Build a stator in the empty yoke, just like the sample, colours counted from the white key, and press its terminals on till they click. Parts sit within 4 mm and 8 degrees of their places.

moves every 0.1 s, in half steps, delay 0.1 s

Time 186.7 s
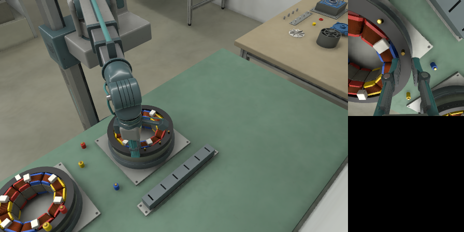C546 R469666371500600497497497400021e460610396

hold
hold
R500502500500500500510
R500502500500500500509
hold
R500502500
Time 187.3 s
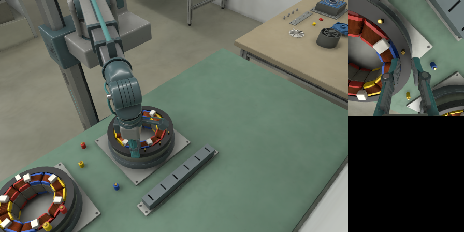C546 R469666371500600497497497400030e460610396

hold
hold
R499490498
R499470498
R482446500500502500500
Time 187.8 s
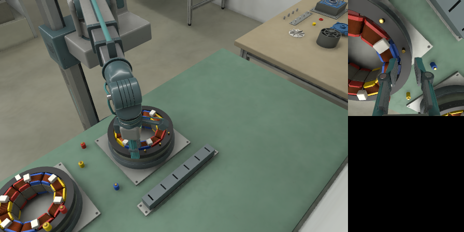C546 R469666371500600497497497400030e460610396

R453428501500508500500
R418438501502514499500
R385470503502518499500
R364502502502520499500
R353522503503522501500
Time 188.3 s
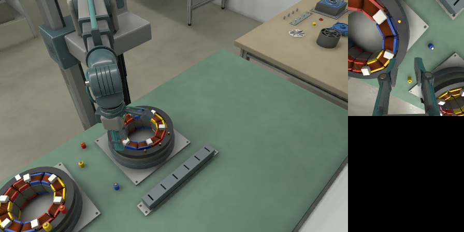C546 R456656371500600498490498401030e451601396

R353534503503522501500
R355542502503522501500
R370562501503520501500
R393584501503518501500
R425594502
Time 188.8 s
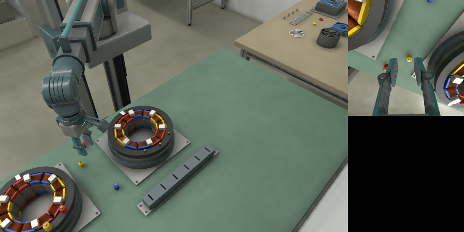C546 R426666371501600500475500403030e424610396

R458586501
R480562501
R494534501
R498514501498502501500
hold
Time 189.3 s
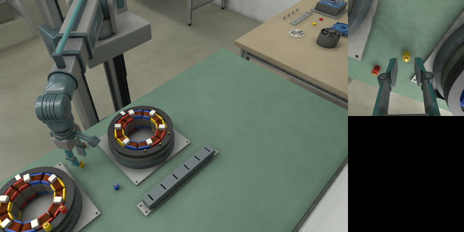C546 R421678371500600500472500404030e419619396

hold
R502500499500500500500
hold
hold
hold
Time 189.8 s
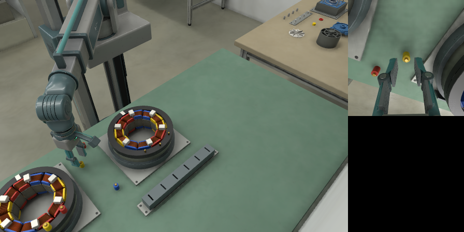C546 R421678371500600500471500404030e420620396

R499500498
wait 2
R500516500
R500532500
R500542500
R500542500
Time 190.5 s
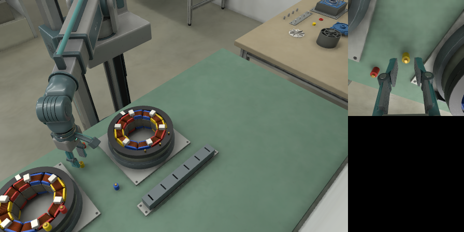C546 R421680371500600500471500404030e419621396

R500530500
hold
hold
R500502500
hold
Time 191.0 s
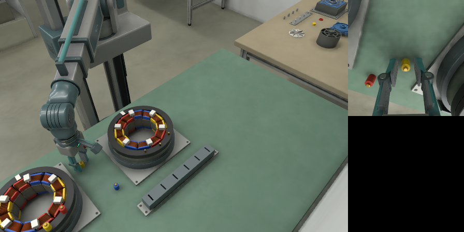C546 R421685371500600500471500404030e419626396

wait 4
R498500501
hold
hold
R500500500500500500470
hold
hold
hold
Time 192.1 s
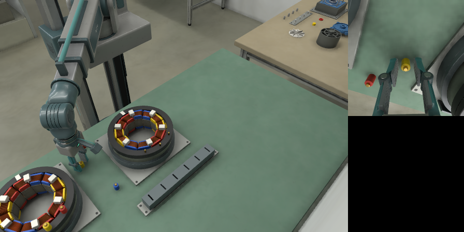C546 R420685371500600500471500404019e419626396

hold
hold
hold
hold
R500488500
